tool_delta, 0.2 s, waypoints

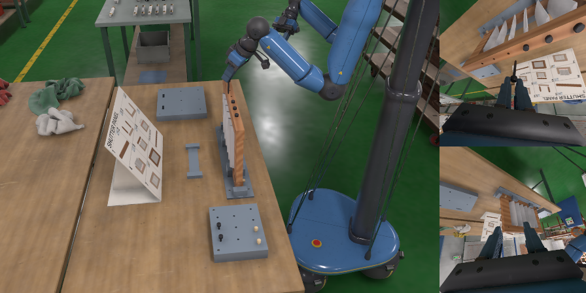R 232 640 1634, -45 68 -58, 79 0 -61, 45. L 16 614 1275, -43 86 26, -51 0 -86, 12. Base. Camera 982, -1 59 81, 100 2 0

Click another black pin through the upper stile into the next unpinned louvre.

R500500500 L505480507503501505488 B500500500
